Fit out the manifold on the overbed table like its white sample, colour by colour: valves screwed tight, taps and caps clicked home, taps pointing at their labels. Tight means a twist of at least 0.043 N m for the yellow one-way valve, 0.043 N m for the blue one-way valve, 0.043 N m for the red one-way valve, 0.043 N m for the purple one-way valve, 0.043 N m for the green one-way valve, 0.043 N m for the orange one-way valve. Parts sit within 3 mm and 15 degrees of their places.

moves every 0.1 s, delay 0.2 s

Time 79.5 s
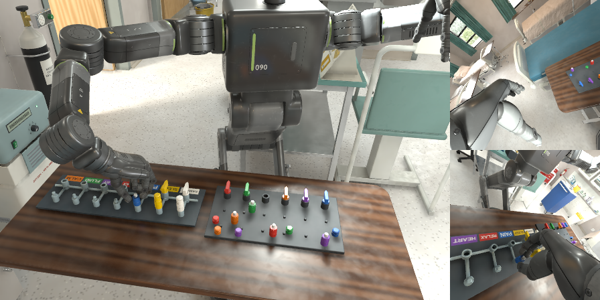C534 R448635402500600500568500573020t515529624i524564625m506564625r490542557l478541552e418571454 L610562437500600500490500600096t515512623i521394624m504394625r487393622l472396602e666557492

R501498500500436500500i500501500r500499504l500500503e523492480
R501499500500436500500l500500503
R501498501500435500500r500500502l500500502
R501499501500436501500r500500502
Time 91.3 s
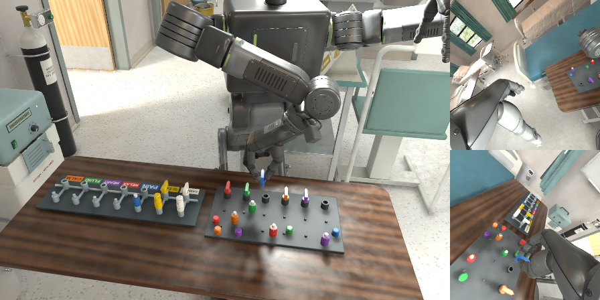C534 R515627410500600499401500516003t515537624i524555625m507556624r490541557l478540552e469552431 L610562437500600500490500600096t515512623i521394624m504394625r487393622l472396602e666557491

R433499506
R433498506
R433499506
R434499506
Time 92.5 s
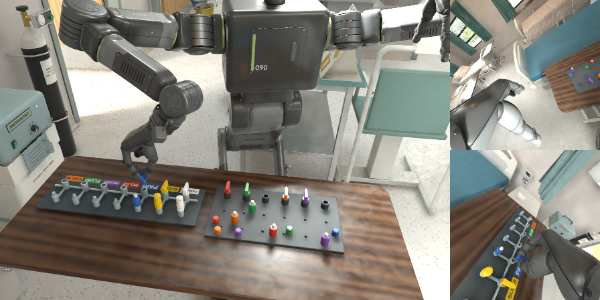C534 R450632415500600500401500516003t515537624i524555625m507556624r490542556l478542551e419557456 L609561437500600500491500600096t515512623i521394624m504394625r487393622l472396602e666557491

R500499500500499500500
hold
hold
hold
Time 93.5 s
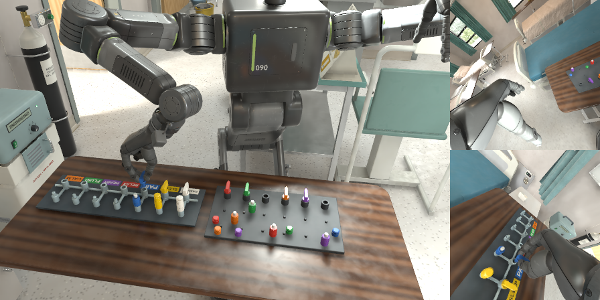C534 R451632415500600500401500515003t515537624i524555625m507556624r490542556l478542551e419556456 L610561437500600500491500600096t515512623i521394624m504394625r487393622l472396602e666557491

R499503500500501500500
R498507500
R498511500
R499510500
R500509500
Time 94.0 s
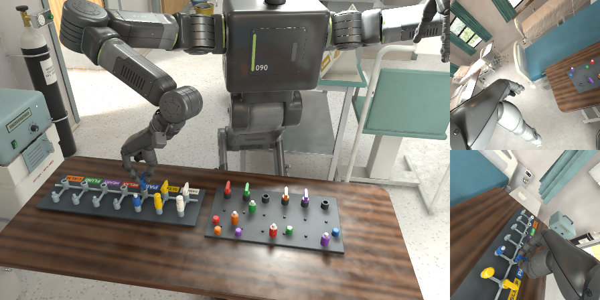C534 R450634415500600500401500516003t515537624i524555625m507556624r490542556l478542551e420558456 L610562437500600500491500600096t515512623i521394624m504394625r487393622l472396602e666557491

R500508500
R500509501
R498510501
R498514501
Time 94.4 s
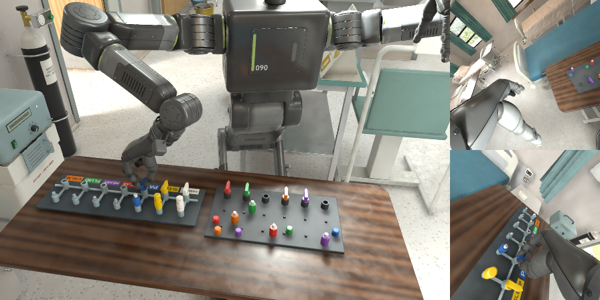C534 R450638415500600500401500516003t515537624i524555625m507556624r490542556l478542551e420559455 L610561437500600500491500600096t515512623i521394624m504394625r487393622l472396602e666557491

R497516501
R497516501
hold
hold
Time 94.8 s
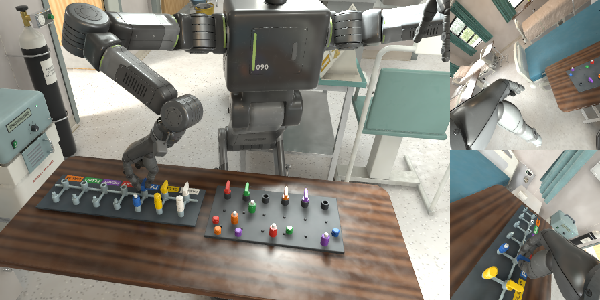C534 R450639415499600498401499516003t514537623i524554625m507555624r490542556l478542551e420559455 L610561438500600500491500600096t515512623i521394624m504394625r487393622l472396602e666557492

R498511500t501509498i499496499m499496499
R499507500t501500500i500500501m500500501e502498498
R500502500t500499500i500501500m500501500
R501499500t500499500i500502500m500502500
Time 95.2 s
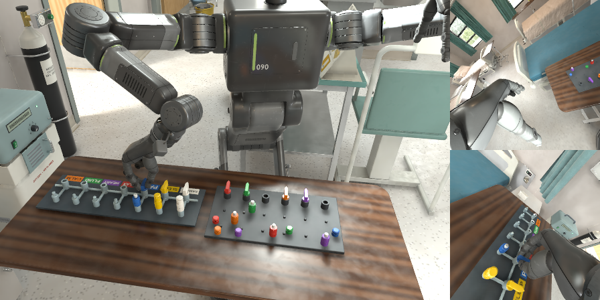C534 R450638415499600498401500516003t514536623i524554625m506555624r490542556l478542551e420559455 L610562438500600500491500600096t515512623i521394624m504394625r487393622l472396602e666557491

R501498500t500498500i500503500
R501496501t500498500i500503500m500503500
R501487501t501490500i500512500m500509500r500500503l500499503
R504477500500498500500t501490501i500514500m500511501r500499503
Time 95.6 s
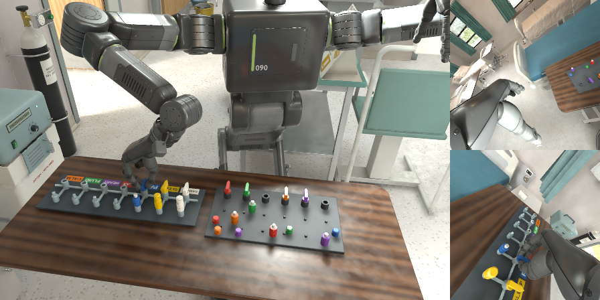C534 R450638415500600500401500516008t514534624i524556625m506558624r490542556l478542551e420558455 L610562437500600500491500600096t515512623i521394624m504394625r487393622l472396602e666557491

R520471495500490500500m500509501r500498507l501498506
R538473490500481500500i500504500
R555482485500474500500m500502500r500500504l500500503e532482476
R563492482500470500500r500500502l500500502e538485472
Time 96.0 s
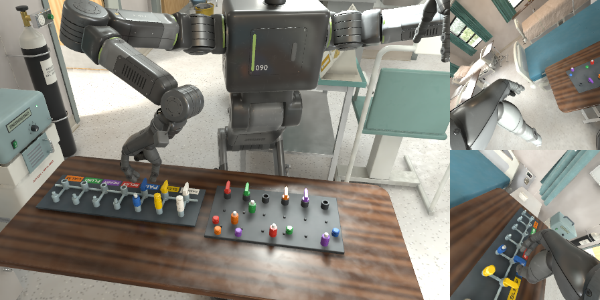C534 R455630414500600500400500508030t514524624i524570625m506569625r490540561l478540556e423554453 L609561437500600500491500600096t515512623i521394624m504394625r487393622l472396602e666557491

R565498482500469500500r500500502l500500502e543490471
R565500482500468500500e542493474
R565499483500468499500r500500502e542495477
R565499483500468499500e541496480
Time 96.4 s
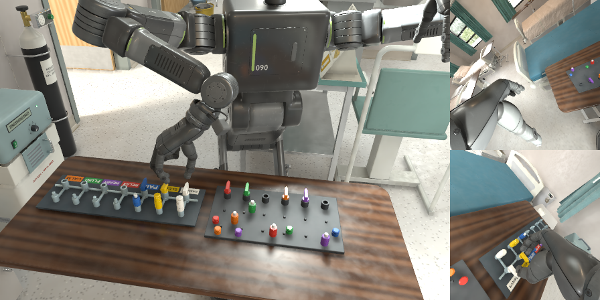C534 R478627407499600500405499469031t514524625i524570625m506570625r490540565l478539559e439549443 L610562437500600500490500600096t515512623i521394624m504394625r487393622l472396602e666557491

R565499483500468499500
R565500482500468499500
R564500482499468499500
R564499482499468499500
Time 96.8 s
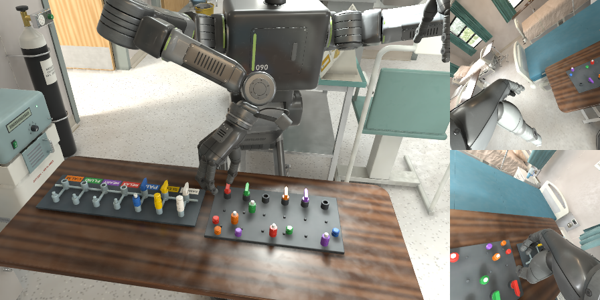C534 R504627400499600500426500432031t514524625i524570625m506570625r490540566l478539559e455548435 L610562437500600500491500600096t515512623i521394624m504394625r487393622l472396602e666557492

R563499482499468499500
R563499482500468499500
R564499482500468499500
R563500482500469499500e534509494
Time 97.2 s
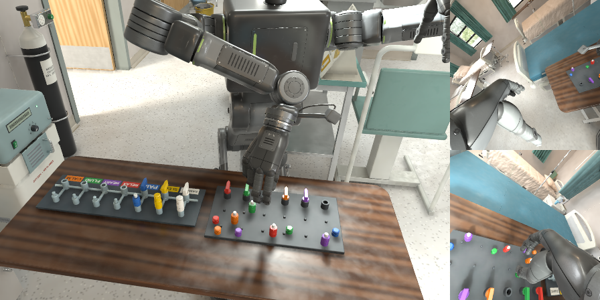C534 R529627393499600500461500408031t514524625i524570625m506570625r490540566l478539559e468551431 L610562437500600500491500600096t515512623i521394624m504394625r487393622l472396602e666557492

R559505483499471499500e534511495
R552512485499474499500
R534518490499482499500
R516519495499491499500
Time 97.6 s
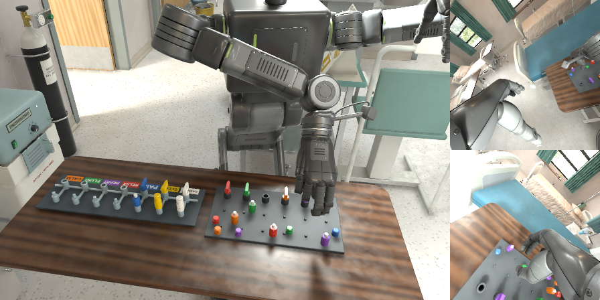C534 R551628387499600501496501400031t514524625i524570625m506570625r490540566l478539559e478553429 L610562437500600500491500600096t515512623i521394624m504394625r487393622l472396602e666557491

R502513498
hold
R498500500500500499500
hold
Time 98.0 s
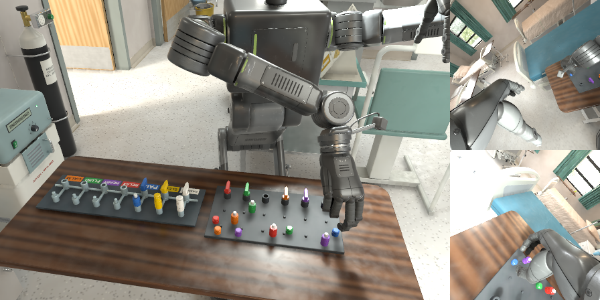C534 R561635384500600500513500401031t514524625i524570625m506570625r490540566l478539559e484559428 L610562437500600500491500600096t515512623i521394624m504394625r487393622l472396602e666557491

hold
R499506500t501506500i500496500m500495500
R498514500
R498521501t500506500i500496500m500495500
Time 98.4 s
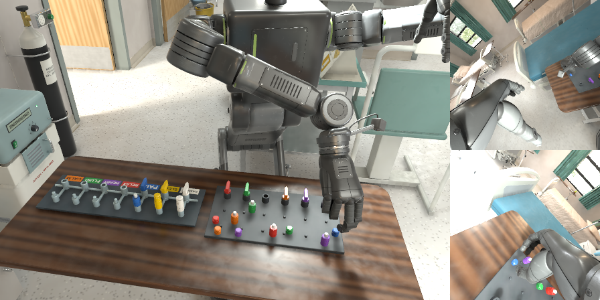C534 R561635384500600500514500401031t514524625i524570625m506570625r490540566l478539559e484560428 L610562437500600500491500600096t515512623i521394624m504394625r487393622l472396602e666557491

R498521501t500505500i500496500m500495500
R499516501t500504500i500496500m500495500
R499510501t500505500i500496500m500495500
Rt500505500i500496500m500495500
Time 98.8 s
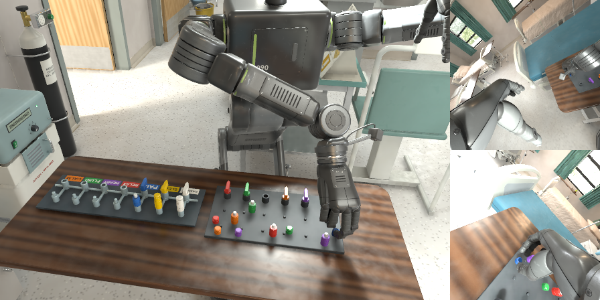C534 R560643384500600500513500401017t515532625i524564625m506563625r490540566l478539559e485564427 L610562437500600500491500600096t515512623i521394624m504394625r487393622l472396602e666557491

Rt500505500i500496500m500495500
Rt500500499i500496500m500500499
R499500501t500499499i500495500m500501499
Rt500505499i500499500m500497499
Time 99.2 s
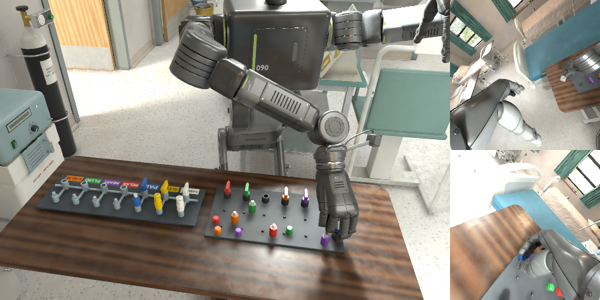C534 R560644384500600500513500401009t515535625i524560625m507559626r490540566l478539559e485565427 L610562437500600500491500600096t515512623i521394624m504394625r487393622l472396602e666557491

R499498501t501512498i499498499m500494499r500500498l501500499
R499489501t501512497r500500497l501500497
R498478501t501513496i499497498m499494497
R495462501i499495498m499492497r500500497l501500497
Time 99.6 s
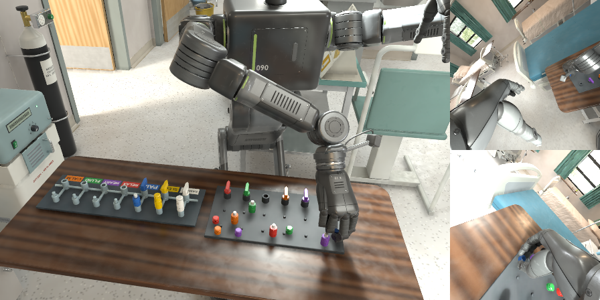C534 R560644384500600500513500401008t515536625i524559625m507559626r490540565l479539559e485565427 L610562437500600500491500600096t515512623i521394624m504394625r487393622l472396602e666557491

R489452502500501500500t500511496r500500497
R471457505500504500500l500500498
R453470508500506500500r499500497l500500498
R440486510500508500500m500492496l500500498
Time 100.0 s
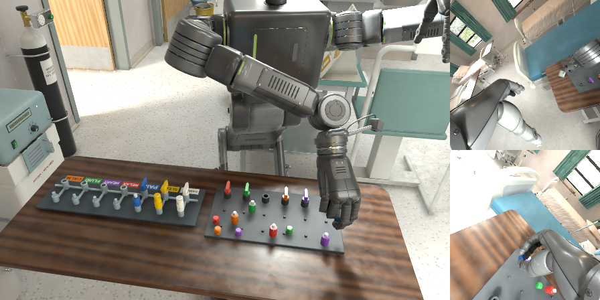C534 R558630385500600500513500401007t516537624i523559625m506559626r491540562l480539555e479555429 L610562437500600500491500600096t515512623i521394624m504394625r487393622l472396602e666557491

R436494510500508500500t500513496i499494498r500501497l500501498
R435499511500508500500t501515495i499493498m500491496l500501498
R436499511500508500500m499491496r500501498e450494517
R436499511501508501500t500514495i499495498m499492496r499501498l500501499e450496520
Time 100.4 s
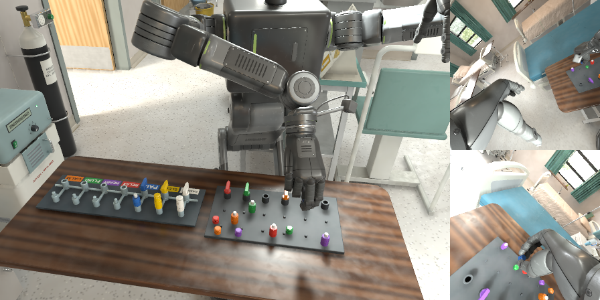C534 R536625388501600499502499400007t516537624i523558625m506558626r490540558l479540553e459551433 L610562437500600500491500600096t515512623i521394624m504394625r487393622l472396602e666557491

R436498511501508501500t500512496i499496498l500501499e450497524
R435499511500508500500t500511497i499496499m500493497r500501499e450502527
R435500511500508500500r500502499
R435499511500508500500
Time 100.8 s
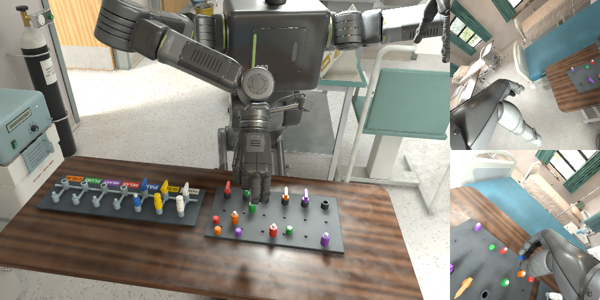C534 R511625392500600500492500400006t516537624i524558625m506558625r490541556l478541551e439550442 L610562437500600500491500600096t515512623i521394624m504394625r487393622l472396602e666557491

R436499511501508501500
R437499510500508501500e454521539
R437499510500508500500
R436500510500509500500
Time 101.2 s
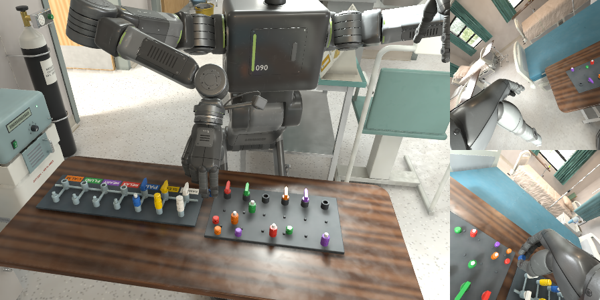C534 R487625396500600500481500402007t516537625i524559625m506558626r490543556l478542551e420555456 L610562437500600500491500600096t515512623i521394624m504394625r487393622l472396602e666557491

R437500510500508500500e466527547
R440502510500508501500t499511496e471530545
R446505509500507501500e478526541
R462509506500505501500t499513495i499495498m500492496
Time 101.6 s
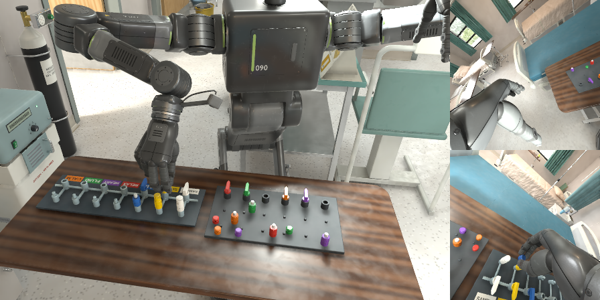C534 R462625400501600499471500404007t516537625i524559625m506558626r490543556l478542551e406566475 L610562437500600500491500600096t515512623i521394624m504394625r487393622l472396602e666557491

R479512503
R493509501500501500500
hold
hold
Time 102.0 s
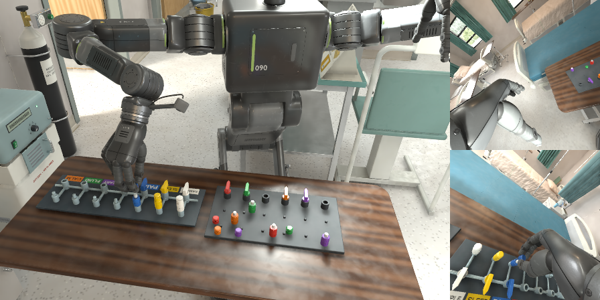C534 R449628402500600499465499406007t516537624i524558625m507558625r490543556l478542551e402571482 L609561438500600500491500600096t515512623i521394624m504394625r487393622l472396602e666557491

hold
R500502501
R500505501
R500508501
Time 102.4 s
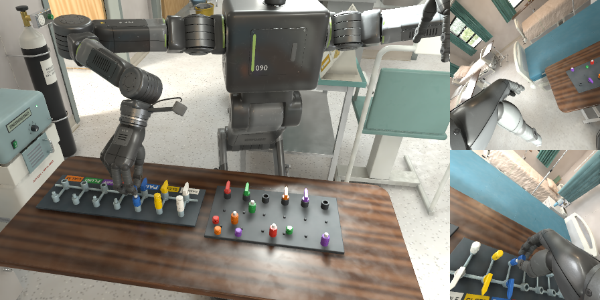C534 R449630402500600499465499406007t516537624i524558625m507558625r490543556l478542551e402571483 L610561437500600500491500600096t515512623i521394624m504394625r487393622l472396602e666557491

R501508501t499514495i499494498m499491496
R501507500t499515495
R501506500
R500504500m500491495
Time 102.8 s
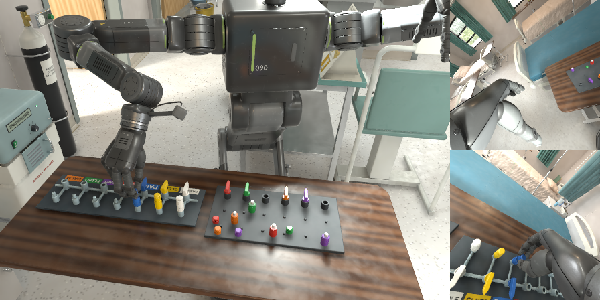C534 R449633403500600499465499406006t515537624i524558625m506558625r490543556l478542551e402572482 L610561437500600500491500600096t515512623i521394624m504394625r487393622l472396602e666557491

hold
hold
R500500500501501500500t499508498i499497499m499495498
Rt500501500i499500500m499500500
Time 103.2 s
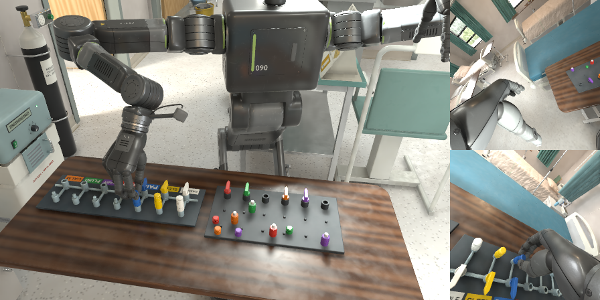C534 R449633403500600499465499406006t516537624i524558625m507557625r490543556l478542551e402572482 L610561437500600500491500600096t515512623i521394624m504394625r487393622l472396602e666557491

Rt500499500i500501500m500501500
R500500500500499500500t500499500i500502500m500502500
R500499500500500500500t500498500i500502500m500502500
R500498500t500498500i500503500m500503500
